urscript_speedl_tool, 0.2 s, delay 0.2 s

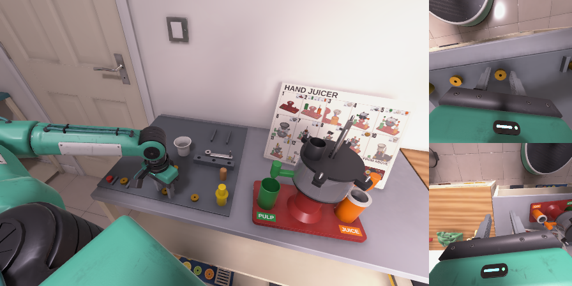R 605 203 82, 0 100 0, -99 0 11, 43. L -166 541 395, 0 100 0, -83 0 55, 43. Base. Head 36 40. Camera 565, 0 64 76, 100 0 0

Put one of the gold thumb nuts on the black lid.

speedl(in_tool([0.000, 0.000, 0.000, 0.00, 0.00, 0.00]), a=5) # right
rq_move(156) # right
speedl(in_tool([0.000, -0.002, -0.015, 0.00, 0.00, 0.00]), a=5) # left
rq_move(217) # left
set_base([0.000, 0.000, 0.00])
set_head([0.00, 0.00])
